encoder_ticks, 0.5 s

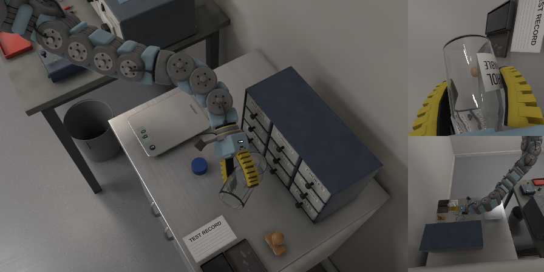R joints 1 17 23 7 -38 -21 -36, 521 -630 129, -23 -89 -39, -37 45 -81, 66. Torso joints 269. Camera 244 -932 1072, 25 44 -86, 86 -51 -2
2058,2238,2311,2122,1610,1805,1642,66,269

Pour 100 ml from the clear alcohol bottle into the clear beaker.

2053,2238,2316,2123,1631,1806,1637,56,269
